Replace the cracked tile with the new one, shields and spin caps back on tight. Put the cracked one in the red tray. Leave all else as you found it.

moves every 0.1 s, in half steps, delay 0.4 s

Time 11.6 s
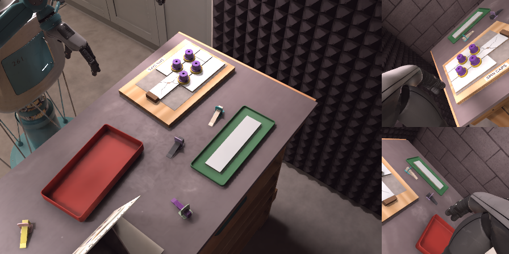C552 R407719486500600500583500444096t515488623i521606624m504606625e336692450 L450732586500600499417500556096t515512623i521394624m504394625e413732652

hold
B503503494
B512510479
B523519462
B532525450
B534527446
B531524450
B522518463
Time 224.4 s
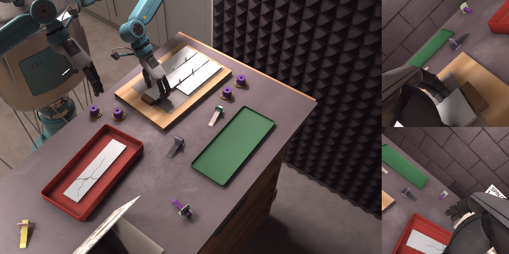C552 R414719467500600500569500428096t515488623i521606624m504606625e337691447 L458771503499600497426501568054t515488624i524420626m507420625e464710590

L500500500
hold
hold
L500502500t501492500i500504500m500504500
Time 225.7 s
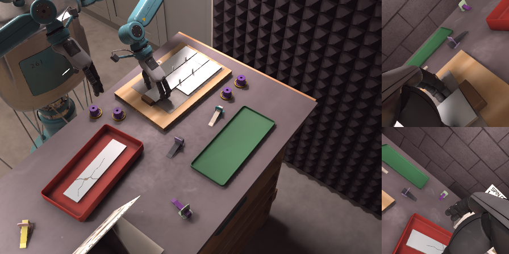C552 R414719467500600500569500428096t515488623i521606624m504606625e337691447 L457772503500600499426501568057t516490624i524419626m507419625e463708589

L433462457499520498500
L410480443499528498500e487472433
L401494439500532500500e482474424
L401502439500532500500
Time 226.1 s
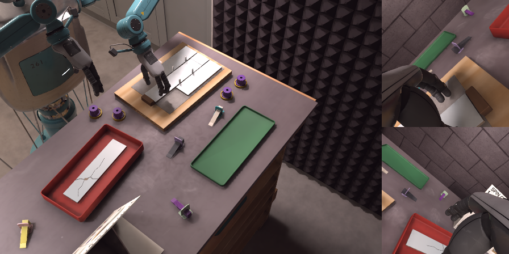C552 R414719467500600500569500428096t515488623i521606624m504606625e337691447 L457764503500600499426501568055t516489624i524419626m507419625e463706589

L408510444500532500500
L436528460500526500500
L465540479499520502500
L485530492499512502500
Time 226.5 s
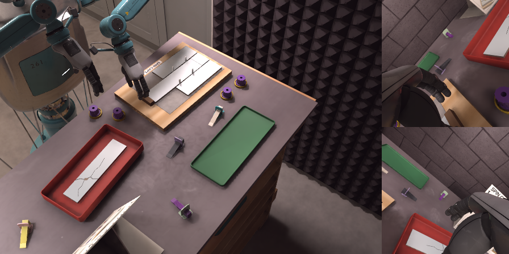C552 R414719467500600500569500428096t515488623i521606624m504606625e337691447 L437759491501600499443501582055t516488624i524419626m507419625e459700572

hold
hold
hold
hold
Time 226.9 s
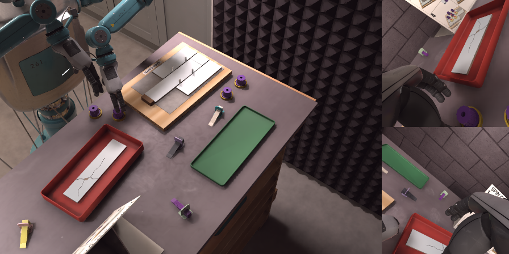C552 R414719467500600500569500428096t515488623i521606624m504606625e337691447 L425764484501600499457501590055t516488624i524419626m507419625e458702565

hold
L502500499
hold
hold
hold
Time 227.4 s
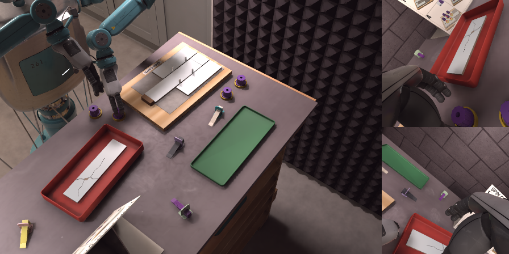C552 R414719467500600500569500428096t515488623i521606624m504606625e337691447 L425766483500600499459501591055t516488624i524419626m507419625e458703564

L502516501
L504534501
L504546499e504522493
L500546500e500522487
L498536501e502516493
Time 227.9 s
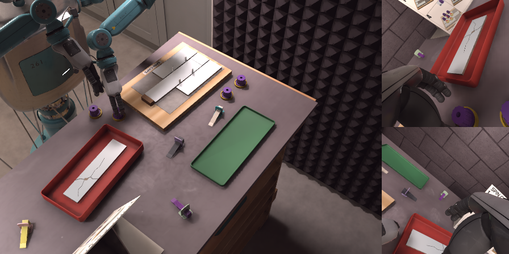C552 R414719467500600500569500428096t515488623i521606624m504606625e337691447 L425766483500600499459501591055t516488624i524419626m507419625e458704565

L500528500
L500516500
L500508500
L500504500
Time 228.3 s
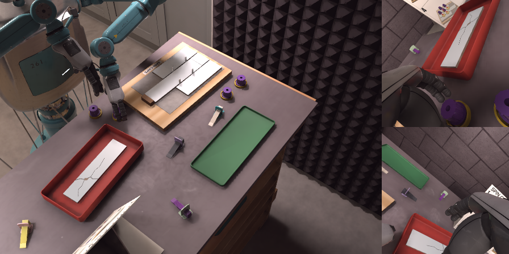C552 R414719467500600500569500428096t515488623i521606624m504606625e337691447 L425776484500600499459501591055t516488624i524419626m507419625e459708563

hold
Lt499499500
hold
Lt500497500i500503500m500503500
Lt500495500i500505500m500505500
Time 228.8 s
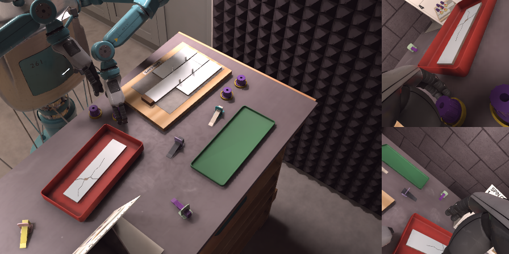C552 R414719467500600500569500428096t515488623i521606624m504606625e337691447 L425778483500600499459501591055t515489624i524419626m507419625e459710562

Li500505500m500505500
Lt500495500i500505500m500505500
Lt500495500i500505500m500505500
Li500506500m500505500
Lt500499500i500506500m500505500
Li500506500m500505500
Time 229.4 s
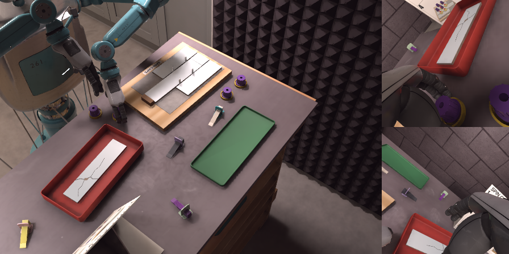C552 R414719467500600500569500428096t515488623i521606624m504606625e337691447 L425778484500600499459501591049t515488624i524424626m507424625e459710562

Li500501500m500505500
Lt500496500i500502500m500501500
Lt500490499i500504499m500501499
Lt501485498i499506498m500504498
L501500502t501484498i499507498m499505498
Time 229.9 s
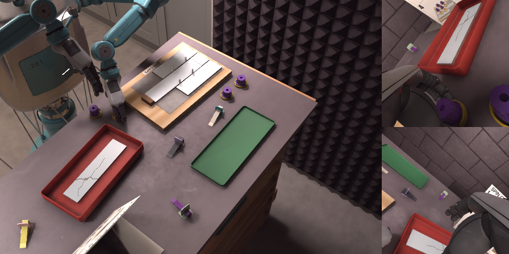C552 R414719467500600500569500428096t515488623i521606624m504606625e337691447 L425778483500600499459501591042t515488624i524431626m507431625e459710562

L502482499t501484498i499508498m499507498
L502458499499498498500
L500440500499482498500
Re500500500 L502434501500462500500e481454487
L520436511500434500500e475452480
L540444524500412500500e470452477
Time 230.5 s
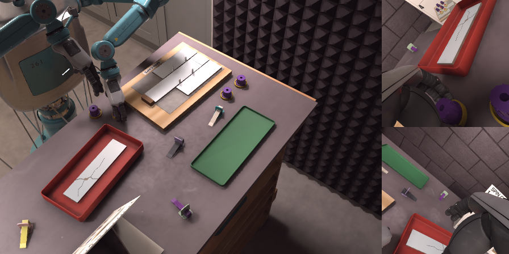C552 R414719467500600500569500428096t515488623i521606624m504606625e337691447 L425777483500600499459501591039t515485624i524431625m506431625e459709563

L561464536500400500500
L576486545499396498500
L583498549501396498500e494500487
L584502551502396499500e491490490
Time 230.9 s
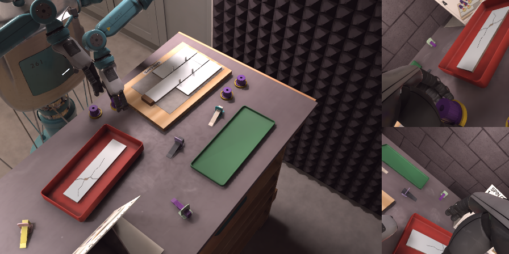C552 R414719467500600500569500428096t515488623i521606624m504606625e337691447 L427764484501600499435501576039t515485624i524432625m506431625e455701561

L584502551502394499500e483474491
L586500550502394499500e485480490
L586500550502396499500e491492490
L584502551502396499500e497504488
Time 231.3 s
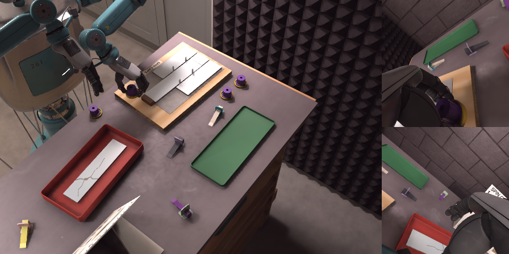C552 R414719467500600500569500428096t515488623i521606624m504606625e337691447 L444759494501600499400501502039t515485624i524432625m506431625e452696558

L581502547501400498500e504518491
L576506545501408498500e509530489
L558516533502434499500
L538522522500462500500
